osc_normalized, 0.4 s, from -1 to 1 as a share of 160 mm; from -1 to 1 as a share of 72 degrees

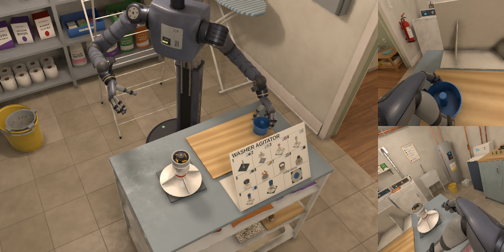R 503 -35 290, -12 88 -47, 99 13 0, 96, tips 15 -12 123, 21 106 124, 4 106 125, -13 107 122, -28 104 102. L 136 553 70, 49 -10 -87, -19 -98 0, 87, tips 15 3 125, 25 -100 125, 6 -99 126, -10 -40 63, -21 -39 57. Base. Camera 1506 731 1455, -62 -28 -73, -43 90 2

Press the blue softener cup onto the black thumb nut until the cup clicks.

[0.000, 0.000, 0.000, 0.000, 0.000, 0.000, -1.00, 0.000, 0.000, 0.000, 0.000, 0.000, 0.000, 0.000, 0.000, 0.000, 0.000, 0.000, 0.000, 0.000, 0.000, 0.000, 0.213, -0.059, 0.322, 0.001, -0.004, -0.039, -0.50, 0.000, 0.000, 0.000, 0.000, 0.000, 0.000, 0.000, 0.000, 0.000, 0.001, 0.000, -0.028, -0.003, -0.005, -0.020, 0.000, 0.000, 0.000]
